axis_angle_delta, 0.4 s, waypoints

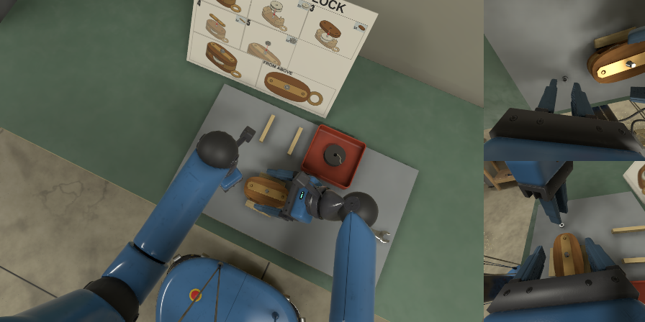R 447 62 86, -7 80 -60, 100 9 0, 78. L 434 174 71, 0 0 -100, -45 -89 0, 30. Base. Camera 279 55 950, 23 10 -97, 44 -90 1

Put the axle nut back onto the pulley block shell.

right position: -3.3 -7.8 2.7; rotation: -0.04 0.01 -1.00 12.1
left position: -0.1 -0.1 -1.3; rotation: 0.18 -0.98 -0.01 0.1
base: 0.0 0.0 0.0
